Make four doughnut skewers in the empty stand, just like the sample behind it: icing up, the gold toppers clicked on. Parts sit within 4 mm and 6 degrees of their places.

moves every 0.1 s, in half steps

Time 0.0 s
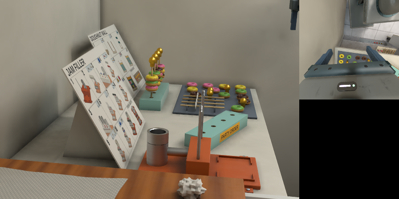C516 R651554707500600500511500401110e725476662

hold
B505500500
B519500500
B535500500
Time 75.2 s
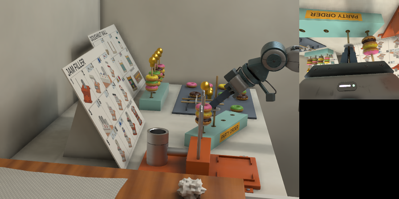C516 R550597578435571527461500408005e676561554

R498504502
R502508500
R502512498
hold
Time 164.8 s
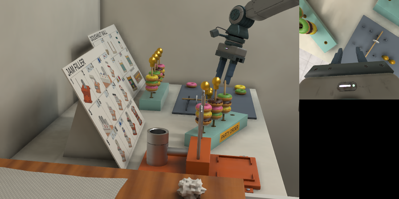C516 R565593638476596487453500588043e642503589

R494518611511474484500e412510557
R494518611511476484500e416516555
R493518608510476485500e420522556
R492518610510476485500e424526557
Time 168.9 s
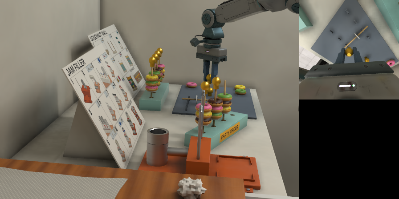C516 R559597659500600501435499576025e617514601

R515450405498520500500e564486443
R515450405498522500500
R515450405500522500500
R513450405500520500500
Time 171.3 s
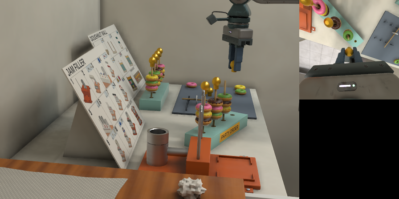C516 R568573595500600500470500595025e654515573

R475516494
R469518491
R473516492
R481512495
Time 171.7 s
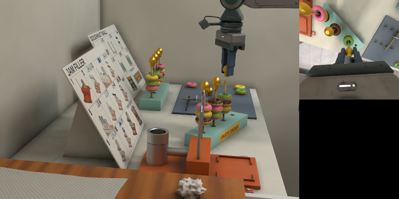C516 R563576594500600500470500595025e648518574

R490512498
R496512499
R502512500
R506512501
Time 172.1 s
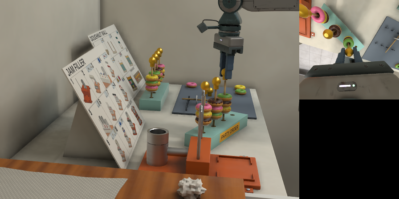C516 R562579593500600500470500595025e647519573

R506512501
R504510501
R503510496
R501512492
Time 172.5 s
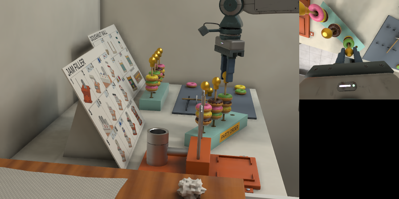C516 R563581593500600500470500595025e648520573

R502514490
R501514492e499514494
R501516496
R500522498
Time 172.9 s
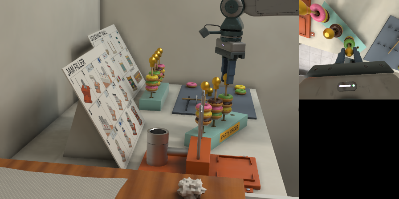C516 R563582592499600500470500595025e648521572

R498528500
R498530500
R500530498
R500528498
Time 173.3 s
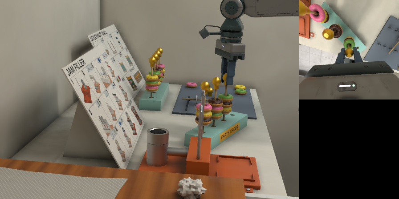C516 R563583592499600500470500595025e648521572

hold
hold
R498506500
R498488500
R498480500
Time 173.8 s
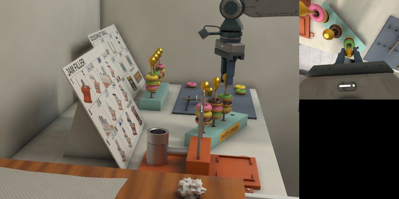C516 R562583592500600500470500595025e648521572

R500478500
hold
R500496500
hold
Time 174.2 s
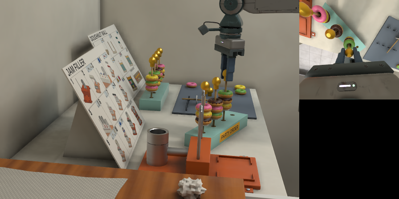C516 R562580592500600500470500595025e648520573

hold
hold
R500508502502500498509
R499514504504500499500
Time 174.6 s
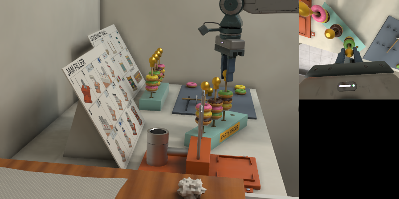C516 R563580592500600501470499595025e648520573

R500516502
R500512502
hold
R500504500
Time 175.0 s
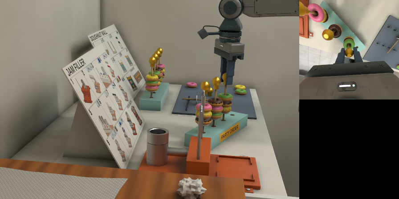C516 R562583592500600502470498595026e648521572

hold
R500500500500500500515
R500500502
hold
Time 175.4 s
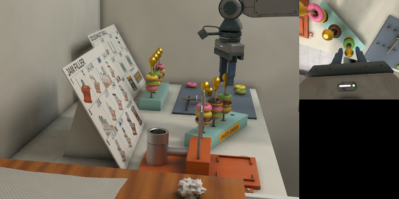C516 R562583592500600502470498595041e648521572

hold
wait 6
R500484500
R500462500e501490504
R499434504498502502500e504476513
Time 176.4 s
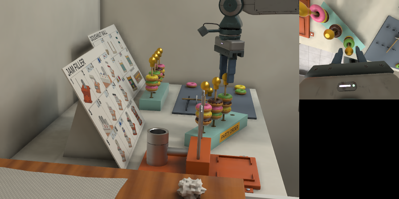C516 R562581592500600502470498595041e648520572

R500424514495504505500e507466519
R496456548492508515500e516468515
R493502582492514525489e519480505
R492536598493518531500e518492499
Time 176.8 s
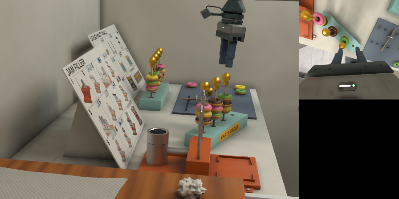C516 R562570599493600498474500597041e650514575

R492546602493518533500e512496500
R492550602495518534500
R489550604497518532500
R492550602499518532500e480498509
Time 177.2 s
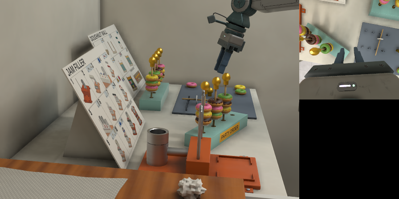C516 R560581622467594496489501599030e651513576

R492550602499518532500e472500512
R491550604501520533500e461502516
R491550604501520533500e448510518
R493550604501518533500e435526516
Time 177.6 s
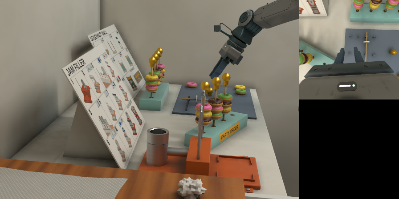C516 R558592644446584501503501600030e643514579

R494552600503516531500e421548512
R495556582504514527500e422564506
R496560560503512521500e429572503
R497552532e451558500
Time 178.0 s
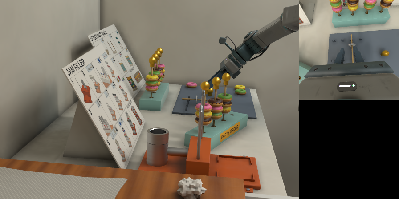C516 R557603661431572509513500599030e627525581

R498540514501502504500
R500522502
hold
R500500500
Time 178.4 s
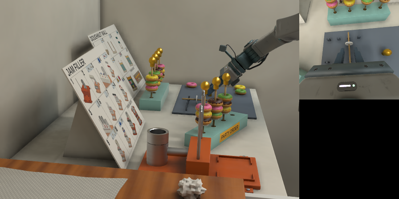C516 R557609663430571510514500599030e623531581

hold
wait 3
R490510500
R480524501
R475534504
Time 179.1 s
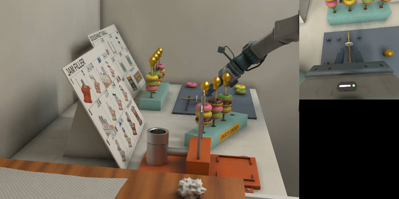C516 R555610663430571510514500599030e622533582

R477538504
R483534503e480536501
R489528502e486530498
R494516501
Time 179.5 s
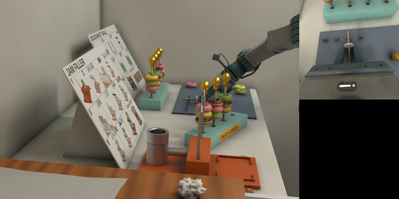C516 R551618663430571510514500599030e617540582

hold
hold
R500500500500500500470
R500500500
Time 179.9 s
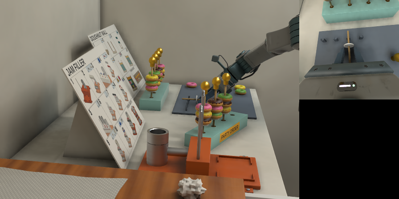C516 R550619663430571510514500599029e617540582

hold
hold
hold
hold
R500484500
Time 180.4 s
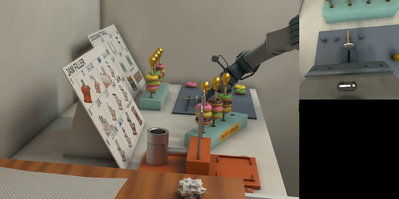C516 R550619663430571510514500599005e617540582

R500464500
R497436495509492495500e529452495
R490418488518482491500e540446490
R481416477531468483500e543456487
